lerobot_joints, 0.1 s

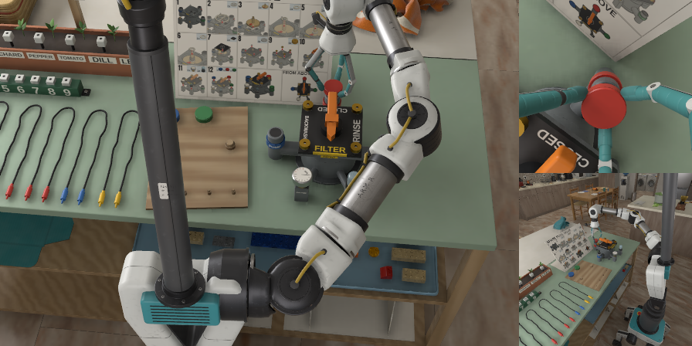R joints 127 41 -110 59 -74 95 -82, 716 -303 123, 1 0 -100, 14 -99 0, 41, tips 0 -27 198, 22 12 199, -25 14 199. Torso joints 176. Base. Camera -455 -190 1411, 57 4 -82, 4 -100 -2
{"j1.pos": 127.2, "j2.pos": 40.9, "j3.pos": -109.5, "j4.pos": 59.5, "j5.pos": -73.6, "j6.pos": 95.3, "j7.pos": -81.8, "grip.pos": 23, "thumb_x.pos": 0.0, "thumb_y.pos": -27.3, "thumb_z.pos": 198.3, "index_x.pos": 21.6, "index_y.pos": 12.1, "index_z.pos": 198.8, "middle_x.pos": -24.7, "middle_y.pos": 13.8, "middle_z.pos": 199.2, "t1.pos": 175.8, "forward.pos": 0.0, "left.pos": 0.0, "turn_left.pos": 0.0}

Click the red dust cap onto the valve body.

{"j1.pos": 126.2, "j2.pos": 41.3, "j3.pos": -109.7, "j4.pos": 60.3, "j5.pos": -73.9, "j6.pos": 94.0, "j7.pos": -81.5, "grip.pos": 15, "thumb_x.pos": 0.0, "thumb_y.pos": -8.1, "thumb_z.pos": 192.9, "index_x.pos": -0.4, "index_y.pos": -1.0, "index_z.pos": 190.8, "middle_x.pos": 0.6, "middle_y.pos": -3.4, "middle_z.pos": 189.2, "t1.pos": 176.2, "forward.pos": 0.1, "left.pos": 0.2, "turn_left.pos": 0.0}
